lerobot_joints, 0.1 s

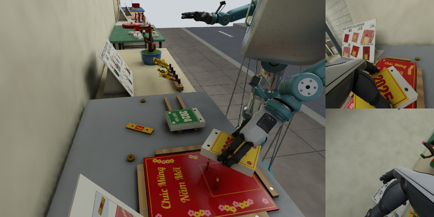R joints 34 52 -65 102 -133 -17 -84, 464 -94 340, 7 100 3, 100 -7 1, 96, tips 15 -12 123, 21 106 124, 4 106 125. L joints -62 1 39 109 6 -18 87, 26 541 99, 47 1 -88, 1 -100 0, 96, tips 15 14 122, 21 -97 125, 4 -97 125. Torso joints 474. Base. Camera -23 948 459, 46 -71 -54, -84 -55 0
{"right_j1.pos": 34.0, "right_j2.pos": 51.8, "right_j3.pos": -64.8, "right_j4.pos": 102.3, "right_j5.pos": -133.4, "right_j6.pos": -16.7, "right_j7.pos": -83.9, "right_grip.pos": 100, "right_thumb_x.pos": 15.0, "right_thumb_y.pos": -12.0, "right_thumb_z.pos": 123.1, "right_index_x.pos": 21.2, "right_index_y.pos": 105.6, "right_index_z.pos": 124.3, "right_middle_x.pos": 4.0, "right_middle_y.pos": 106.3, "right_middle_z.pos": 125.3, "left_j1.pos": -62.4, "left_j2.pos": 0.9, "left_j3.pos": 39.4, "left_j4.pos": 109.3, "left_j5.pos": 6.3, "left_j6.pos": -18.4, "left_j7.pos": 86.6, "left_grip.pos": 100, "left_thumb_x.pos": 15.1, "left_thumb_y.pos": 14.0, "left_thumb_z.pos": 122.3, "left_index_x.pos": 21.0, "left_index_y.pos": -96.6, "left_index_z.pos": 125.0, "left_middle_x.pos": 3.7, "left_middle_y.pos": -97.3, "left_middle_z.pos": 125.2, "t1.pos": 474.1, "forward.pos": 0.0, "left.pos": 0.0, "turn_left.pos": 0.0}

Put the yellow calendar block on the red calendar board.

{"right_j1.pos": 33.9, "right_j2.pos": 51.8, "right_j3.pos": -64.8, "right_j4.pos": 102.2, "right_j5.pos": -133.4, "right_j6.pos": -16.8, "right_j7.pos": -83.9, "right_grip.pos": 100, "right_thumb_x.pos": 15.0, "right_thumb_y.pos": -12.0, "right_thumb_z.pos": 123.1, "right_index_x.pos": 21.2, "right_index_y.pos": 105.6, "right_index_z.pos": 124.3, "right_middle_x.pos": 4.0, "right_middle_y.pos": 106.3, "right_middle_z.pos": 125.3, "left_j1.pos": -65.0, "left_j2.pos": 4.2, "left_j3.pos": 36.3, "left_j4.pos": 109.4, "left_j5.pos": -3.7, "left_j6.pos": -18.3, "left_j7.pos": 100.3, "left_grip.pos": 84, "left_thumb_x.pos": 16.2, "left_thumb_y.pos": -27.0, "left_thumb_z.pos": 127.4, "left_index_x.pos": 20.0, "left_index_y.pos": -68.0, "left_index_z.pos": 124.3, "left_middle_x.pos": 4.1, "left_middle_y.pos": -80.8, "left_middle_z.pos": 124.2, "t1.pos": 474.6, "forward.pos": 0.0, "left.pos": 0.0, "turn_left.pos": 0.0}
